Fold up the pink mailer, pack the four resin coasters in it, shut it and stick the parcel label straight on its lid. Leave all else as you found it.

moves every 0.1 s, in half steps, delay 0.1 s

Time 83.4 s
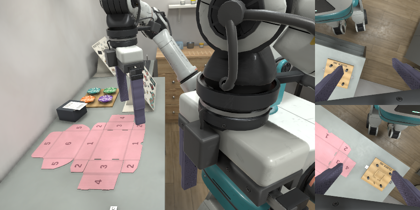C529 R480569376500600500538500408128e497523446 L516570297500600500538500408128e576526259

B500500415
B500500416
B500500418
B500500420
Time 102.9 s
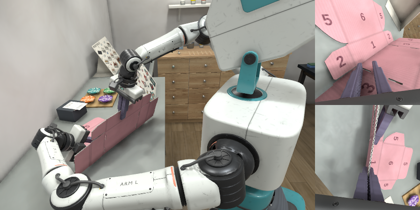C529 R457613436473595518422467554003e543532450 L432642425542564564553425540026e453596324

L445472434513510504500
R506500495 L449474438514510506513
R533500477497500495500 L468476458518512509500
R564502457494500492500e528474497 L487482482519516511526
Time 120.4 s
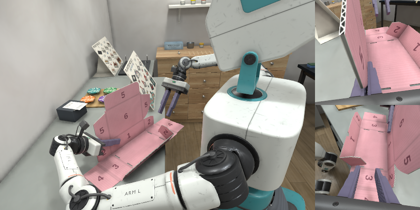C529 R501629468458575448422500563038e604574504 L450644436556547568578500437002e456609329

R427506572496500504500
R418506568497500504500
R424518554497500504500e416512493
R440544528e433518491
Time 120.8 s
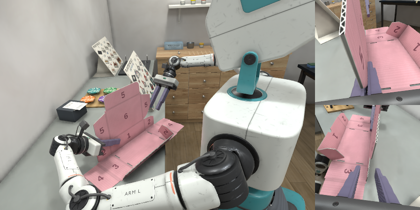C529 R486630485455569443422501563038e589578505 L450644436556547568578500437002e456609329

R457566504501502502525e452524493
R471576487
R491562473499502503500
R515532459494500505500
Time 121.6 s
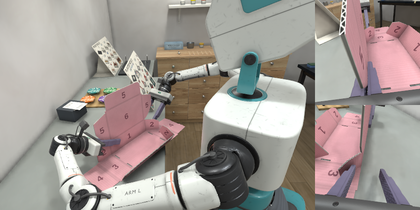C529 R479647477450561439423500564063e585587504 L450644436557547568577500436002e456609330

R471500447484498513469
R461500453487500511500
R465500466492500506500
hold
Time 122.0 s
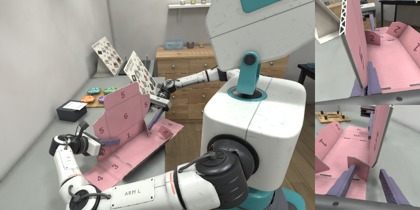C529 R474647466445549432422500563062e583593503 L449644436556547568578500437002e456609329

hold
hold
R500500500498502501468
hold
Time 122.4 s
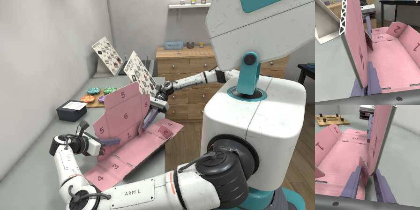C529 R472647464445547431422500563032e581594503 L450644437555547569578500437002e456609329

R501500502500500500500
hold
hold
hold
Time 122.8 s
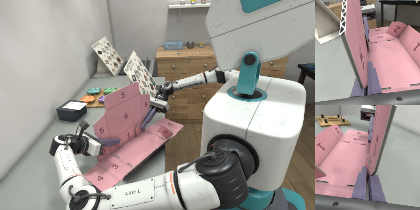C529 R472647463446547430421501562007e581595503 L449644437555547569578500437002e456609329

R497500504501504502540
R497500504501504502540
R497500504501504502540
R498500501500502500539
hold
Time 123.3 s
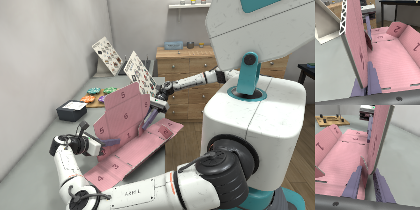C529 R472647464444547431422500563041e581595503 L450644436556547569578500437002e456609329

hold
hold
hold
R509488509
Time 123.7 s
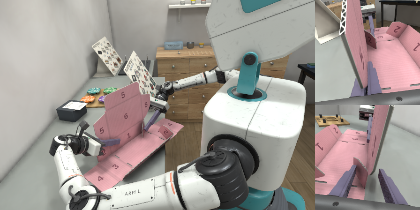C529 R472647464444547431422500563058e581595503 L450644436556547569578500437002e456609329

R523468529
R538460548e538474508
R549470558
R556478550502500499481
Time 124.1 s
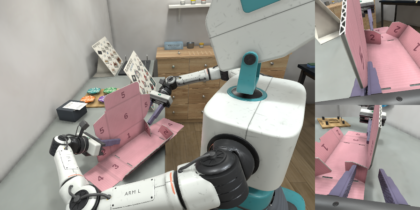C529 R478640471444547431422500563058e586592504 L450644436556547568578500437002e456609329

R562476530504500498500
R567470505506500495500 L499498498504500498500
R571466485507500492500 L496496497509500496500
R578472490511498490540 L496494496513500491500
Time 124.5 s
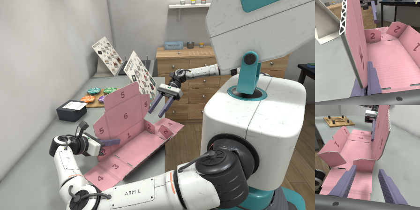C529 R491635476445551434423500564050e599588505 L450643436556545569578500437002e456609329

R590490515515498486540 L495494494514500488500
R600502535518498482540 L496500496512500492500
R603506540520498481540
R595520538521498483540 L499508498
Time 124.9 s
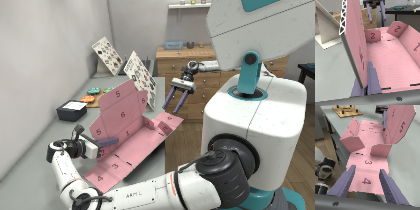C529 R512632480451564441423500564073e615583503 L449641436558538572578500437002e457611329

R582544535521498483536
R555568524517500485500
R521588507510500488500
R492578488505498493500
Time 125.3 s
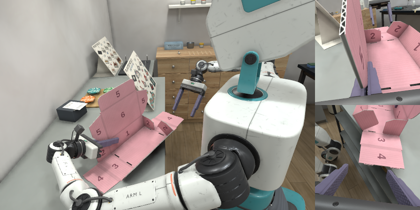C529 R527643486458576450423499564111e627584499 L449641435558538572578501437002e457612329

R471544470
R471514465502500499500e479494508 Le503508501
R484502481
hold
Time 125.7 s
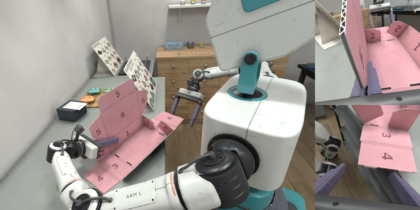C529 R522652480460578451422500563115e622584501 L449641435558538572578500437002e457612329

hold
R483484479513504507500
R467468456524510513500
R466460441529512513500 L503510501500500500500
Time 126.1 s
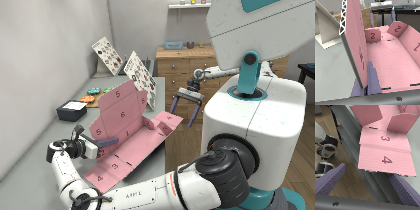C529 R520650477457579457424493565115e622584501 L448642435558538572578501437002e457611329

R471464436528510511500 L506512508496498504500
R481468431524510508500 L507512510492498506500
R491472428521510505500 L507508510492498506500
R485474434520508499500 L502504508496496504500
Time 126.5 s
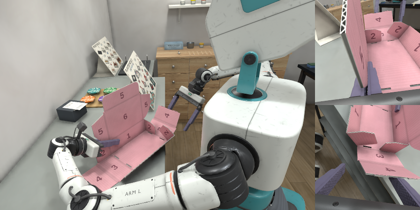C529 R515642464448582478432475568115e623582500 L450644436558545568576500435002e456610330

R471476441516508492500e395462523
R463486445514510488500e370454518
R462490454514512493500e376458506 L498502501501496502500
R462494477512508501500
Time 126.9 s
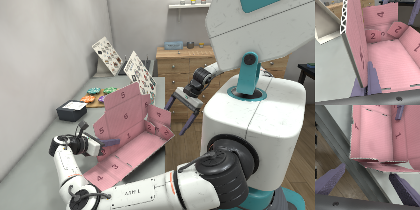C529 R509637451451587494436468570115e603575504 L449644436556547568577500437002e456609330

R462498504508506507500
R464500518504504509500
R462502521504500507500
R462502517504494500500
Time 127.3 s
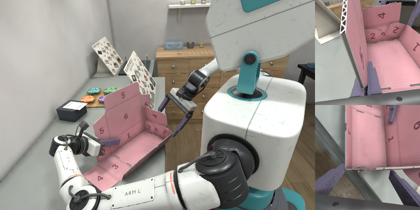C529 R501637452447585501440462571115e590572504 L449644436556547569578500437002e456609329

R462504510506490495500
R465508497506484490500
R470514486505476484500
R474518479504474476500
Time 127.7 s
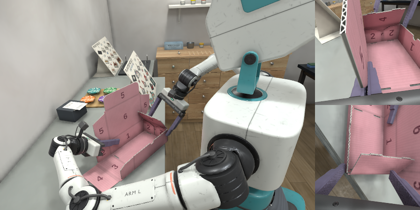C529 R494638453452588500432463563115e583571503 L449644436555547569578501438002e456609329

R477518480504478471500e428478476
R484522486503484470500
R491528491502486468500
R499532498503490465500
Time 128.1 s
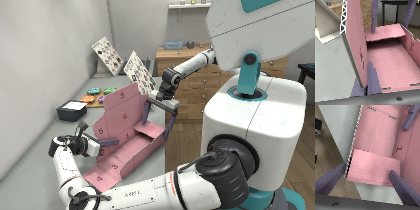C529 R490641450473596497417478552115e569567499 L449644436554547570578501438002e456609329

R504534504505492466500
R511542513506494472500
R515540517508496480500
R512526514506498490500
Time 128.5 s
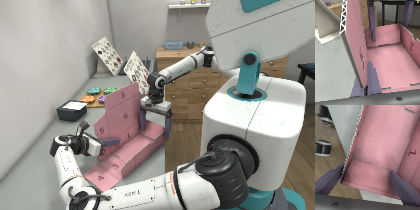C529 R491648451495600500411495546115e557568493 L450644437555547570578501438002e456610329

R506512508504496498497
R512504505502486499500
R520504508504472498500
R524504508504466500500
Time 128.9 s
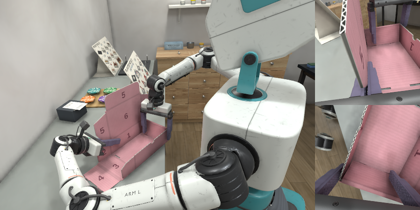C529 R493650452496600502408496538115e556569492 L450644437555547569578501437002e456610329

R524502508504464500478
R519502511504464498500
R512502514504466498500
R509502513504466498500
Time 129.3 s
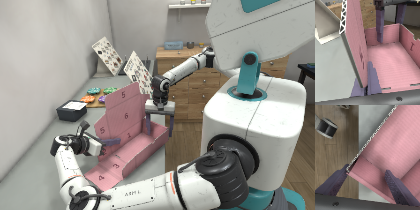C529 R496650453495600504401494511092e559570494 L450644437555547569578500438002e456610329

R506502513504464500472
R503500514506464499500
R505502515507466496500e505492502
R504504516508468498500
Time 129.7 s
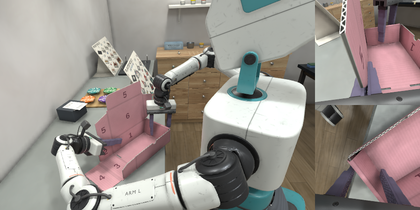C529 R496650455492600505402493483065e561570496 L451644437557546568577500436002e456610330

R502504513508466498500
R499502512508466498500
R496500509508466498471
R495500507508464498500
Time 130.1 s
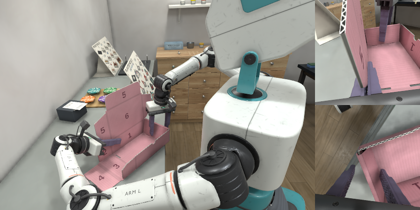C529 R495650458489599507410493458065e562569496 L450644437556546568577500437002e456609330

R493500504508464498500
R490502503508466498500
R489500501506466499460
R494492505507468496460
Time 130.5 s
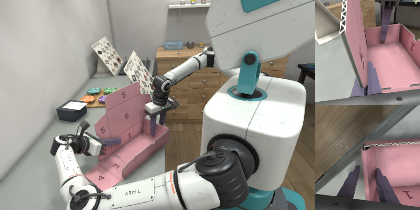C529 R492650457487599509425496434030e561569495 L451644437556546568577500437002e456609330

R496486506507472496500
R496490504505484497500
hold
R499494498
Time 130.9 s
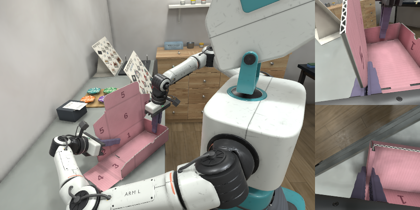C529 R491648459487598511437501422009e560569494 L450643436556546569578500437002e456610329

hold
R500498500498500501507
R499502498
R499508498
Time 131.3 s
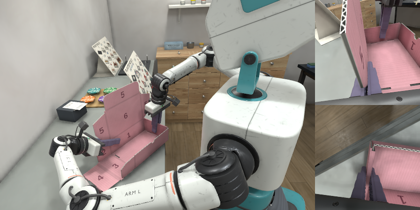C529 R491648458487599511437501422008e559568494 L450643436556546569578500437002e456610329

R500512500
R500516500
R500518500
R500522500499500498507
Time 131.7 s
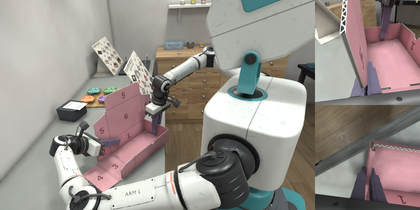C529 R491649458485598512437500422009e560569495 L450644436555547569578501437002e456609329

R501528502
R501532502
R501530502496500497507
hold
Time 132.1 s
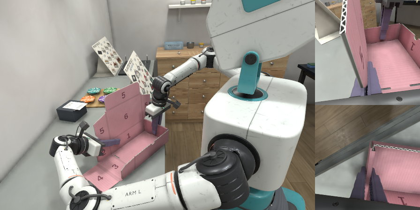C529 R491651458486598512437500422010e559570495 L450644436555547569578501437002e456609329

R501522502499500498500
hold
hold
hold
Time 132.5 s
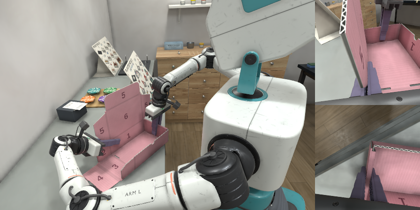C529 R491651458486598511437500422010e559571495 L450644436555547569578501437002e456609329

hold
hold
R502514499499500498490 L499502503500500500540
R503510501 L496500496500500500540
R502508499 L471492470498500501540
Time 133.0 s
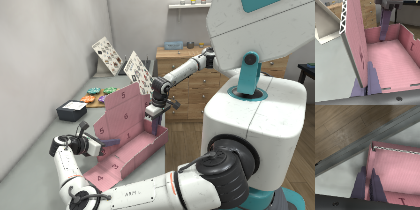C529 R491651458486598511437500422009e559571495 L450644436555547569578501437002e456609329

L444482436496500502538
L434468426494500505500
L436460429488500508500
L435460445484500513500
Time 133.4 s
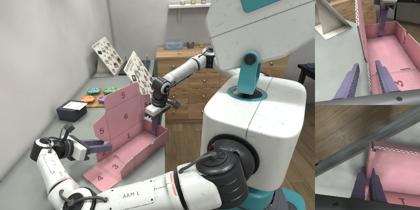C529 R491651458486598511437500422009e559571495 L438638423554551567578501437044e455606325

L435472468482500513494
L445502507483500515500
L461534538487498513519
L489560541489500510500
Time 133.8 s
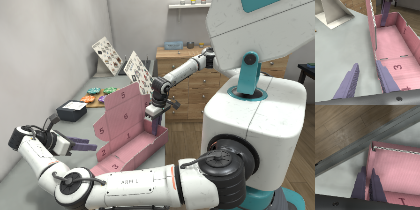C529 R491651458486598511437500422009e559571495 L426635420548564561578501437044e453596331

L514568529492500506500
R501508502 L534548505499500498500
L548520489507500492500
L555504493513500489500e501524435
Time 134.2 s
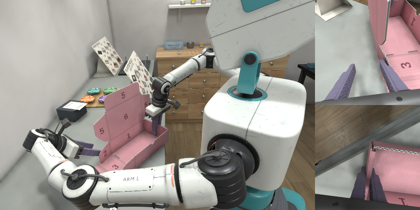C529 R491651458486598511438500422009e559571495 L430646424547566559578500437063e454599336

Re497496499 L557502507516500487487e505528451
L554500522516502487500e508528476
L548500534515502486469
L541500547514500488500
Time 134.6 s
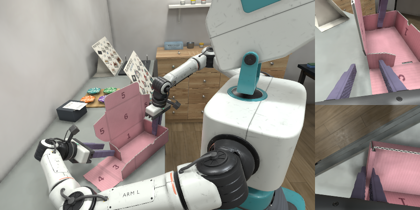C529 R491651458486598511437500422009e560570495 L441646426552555565578501437048e455605325

L533500548512500492500
R502508499 L520500530506500495500
L505500511
hold
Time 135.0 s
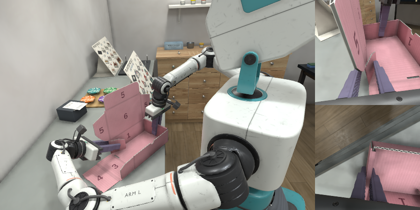C529 R491651459486598511437500423009e559570494 L447646434555547569578500437032e456610328

L498500501500500500468
hold
hold
hold
hold
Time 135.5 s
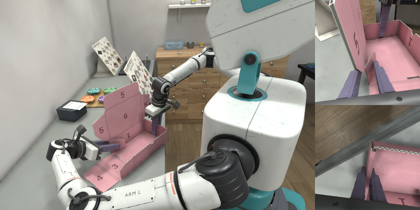C529 R491651459486598511437500423009e559570494 L447646434556547569578500437032e456610328

hold
hold
hold
hold
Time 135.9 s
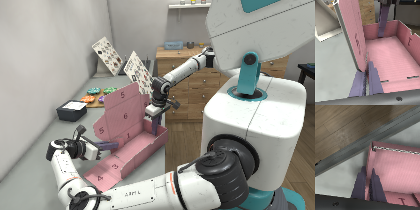C529 R490651459486598511437500422009e559570494 L448646433556547568577500436007e456610329

hold
L497502504500496500540
L497502504500496500540
L496502502500496500540
L498502501500496500540
L498502501501496502540
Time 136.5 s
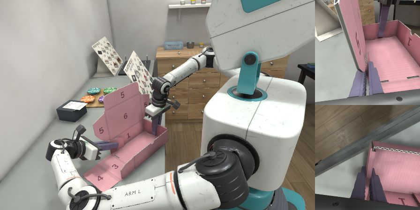C529 R490651459486598511437500422009e559570495 L448646433557547568577500436006e456610329

L499502503501498502530
hold
hold
L500500500
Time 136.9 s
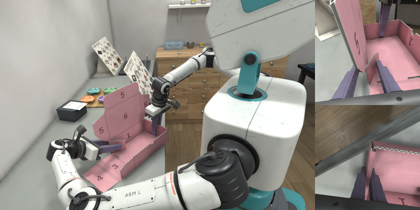C529 R490651459486598511437500422009e559570494 L447646434555547569578501437046e456610328

hold
L488488486
L465466462
L448456436500500500481
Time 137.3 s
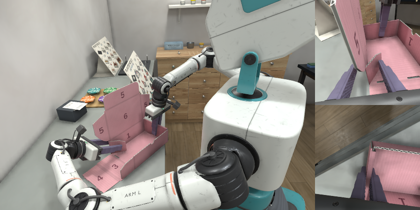C529 R490651458486598511437500422009e559570494 L447646432555547569578501437058e456609327

L445464420
L471468416496500502500
L515462419492500506500
L554464424484500513500
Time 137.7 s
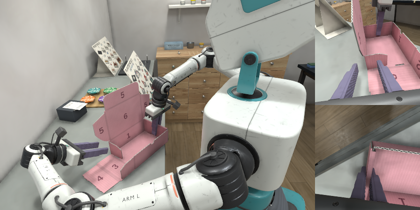C529 R490651458486598511437500422009e559570494 L437637417554548569578501438039e455604319

L574476434477500516500
L581484444474500520500
L583492447470502521500
L584494449470502521500
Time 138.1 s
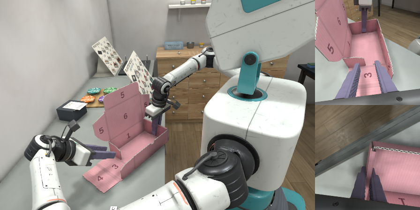C529 R490651458486598511437500422009e559570494 L451631402547564561579501438039e459597297

L583496452470502521500e511460468
L578506454470502521500
L572526460472500521500
L552550470477500516500
